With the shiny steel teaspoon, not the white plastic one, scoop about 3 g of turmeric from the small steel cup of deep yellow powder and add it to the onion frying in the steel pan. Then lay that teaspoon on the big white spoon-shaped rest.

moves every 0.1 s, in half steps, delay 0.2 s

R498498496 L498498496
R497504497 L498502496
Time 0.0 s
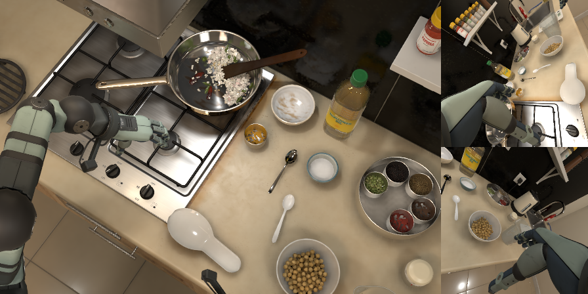C567 R515786282499600500598501522081t513490603i518589604m503590605r489590602e460715219 L452769364500600499402500479080t513510603i518411604m503411605r489410602e414694303

R497516497e502520501 L498514496e503518503
R498532499e502536501 L498532499e502536501
R500544497e502546501 L498544499e503546503
R500552497e503548503 L498552499e506546505
R497548497e503546503 L498548496e505544504
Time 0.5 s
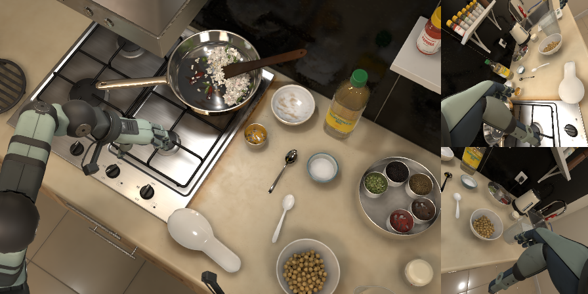C567 R515793282499600500598501522081t513490603i518589604m503590605r489590602e460722219 L452776364500600499402500479080t513510603i518411604m503411605r489410602e414700304

R497542497e502544501 L498542496e502542501
R498538496e502544501 L497538497e502542501
R498538496e502544501 L497538497e502542501
R497536497e502542501 L497536497e503542500
R498536499e500542503 L500534497e503542500
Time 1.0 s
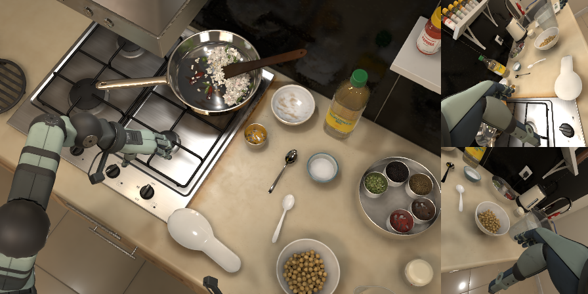C567 R515805281499600500598501522081t513490603i518589604m503590605r489590602e461733219 L452788364500600499402500479080t513510603i518411604m503411605r489410602e415712304

R500528497e497538500 L500528497e498540499
R498514496e497524500 L498514496e497526497
hold
R497498497
hold
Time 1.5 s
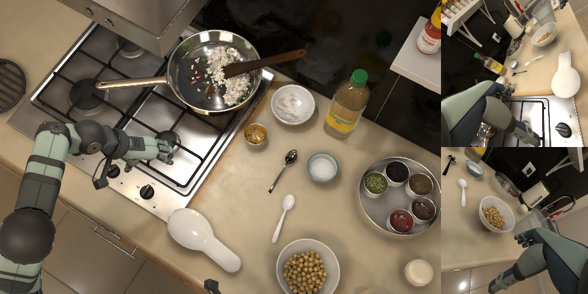C567 R515811282499600500598501522081t513490603i518589604m503590605r489590602e460740219 L452794364500600499402500479080t513510603i518411604m503411605r489410602e414719303

hold
hold
Lm500503500
Li498500500m500520498r500513501
Li496500500m501543483r500537494
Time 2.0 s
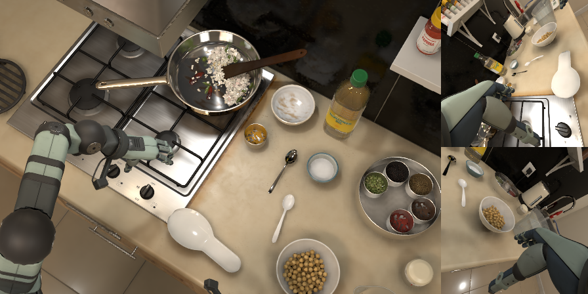C567 R515811282499600500598501522081t513490603i518589604m503590605r489590602e460740219 L452794364500600499402500479080t513510603i518411604m503411605r489410602e414719303

Li496500500m502547463r502553471
L498498499i497500500m501530463r502541456
Lm501511477
hold
Lm500501495r500501494
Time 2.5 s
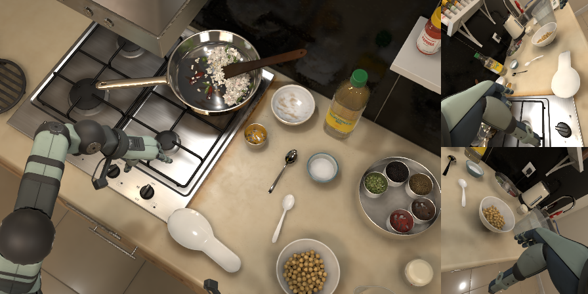C567 R515811282499600500598501522081t513490603i518589604m503590605r489590602e460740219 L452794364500600499402500479061t513510603i513411604m505463567r491466563e414719303

L500500497t500499500i500501500r500500496
L518504497503506500500t500496501i500504501
L545508498504514498500t500493501i500507501
L578516499507522498500t500491498i500509497
L602524501510528498500t500489493i500510492
